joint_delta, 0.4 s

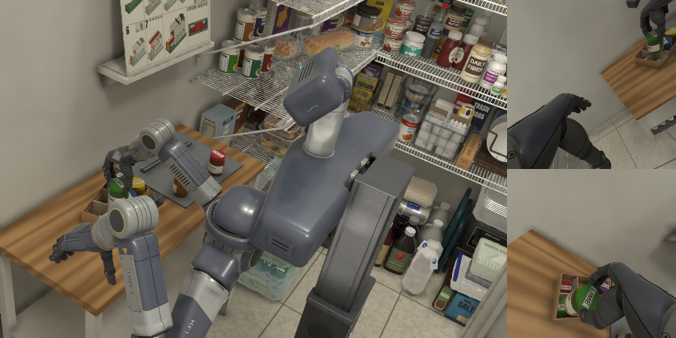R joints -62 56 43 86 -52 -88 12, 540 16 164, 0 0 -100, 99 -16 0, 43, tips 15 17 124, 24 75 126, 6 75 125, -10 42 56, -22 41 51. L joints -90 -60 136 131 75 -109 18, 331 344 241, 0 0 -100, -100 0 0, 96, tips 15 12 123, 21 -106 124, 4 -106 125, -13 -107 122, -28 -104 102. Torso joints 592. Base. Camera -225 932 1070, 32 -77 -56, -85 -49 18

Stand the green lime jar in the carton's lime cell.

R491454516500529536524485t502526494i498486497m500487497r500500500l501499500 B500500500
